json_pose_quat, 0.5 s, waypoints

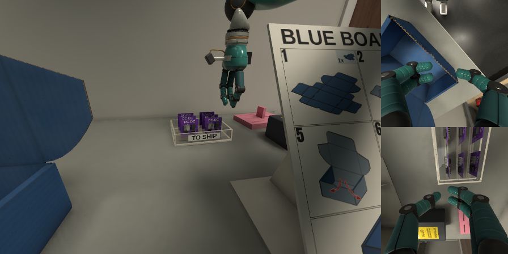R 346 -496 976, -1 0 -100, 76 -65 -1, 12, tips 0 -15 145, 12 14 146, -12 14 146. L 411 138 997, 0 0 -100, -2 100 0, 40, tips 0 29 130, 12 -28 130, -12 -28 130. Base. Head -51 22. Camera 166 -73 1069, 58 -73 -37, -78 -62 0
{"right": {"position": [0.346, -0.496, 0.976], "rotation": [0.003, -0.909, -0.418, 0.006], "gripper": 0.012, "thumb": [0.000, -0.015, 0.145], "index": [0.012, 0.014, 0.146], "middle": [-0.012, 0.014, 0.146]}, "left": {"position": [0.411, 0.138, 0.997], "rotation": [0.000, -0.009, 1.000, 0.001], "gripper": 0.040, "thumb": [0.000, 0.029, 0.130], "index": [0.012, -0.028, 0.130], "middle": [-0.012, -0.028, 0.130]}, "base": [0.000, 0.000, 0.000], "head": [-0.899, 0.383]}

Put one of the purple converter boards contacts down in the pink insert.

{"right": {"position": [0.389, -0.463, 0.936], "rotation": [-0.055, -0.911, -0.409, -0.019], "gripper": 0.013, "index": [0.012, 0.015, 0.146], "middle": [-0.012, 0.015, 0.146]}, "left": {"index": [0.012, -0.029, 0.130]}}
